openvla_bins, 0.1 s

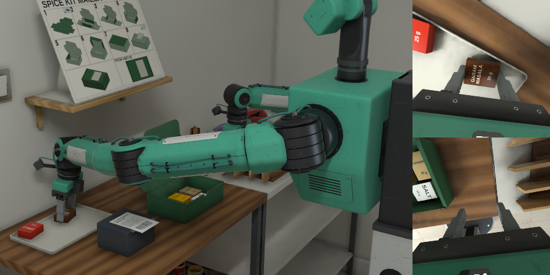R 100 65 2079, 0 95 32, 54 -26 80, 60. L -422 226 1891, -14 93 35, 25 -31 92, 58. Base. Camera 1652, 1 -95 -31

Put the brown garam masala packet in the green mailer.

128 128 128 128 128 128 138 128 122 126 128 128 128 107 128 128 128
